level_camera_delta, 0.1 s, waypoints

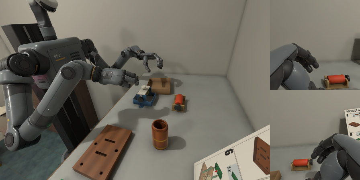R -44 226 503, 57 65 49, 77 -22 -61, 46, tips 17 14 124, 26 76 125, 6 76 124, -13 40 66. L 86 245 708, 13 66 -74, -90 39 19, 47, tips 17 -15 124, 26 -78 125, 6 -80 124, -16 -80 121. Base. Camera 1204, -5 48 88, 99 11 0

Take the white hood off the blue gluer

R526520545487490517492t500501500i500501500m500501500r500500501 L498522490504509488503t500502500i500498500m500499500r500500500 B499500500
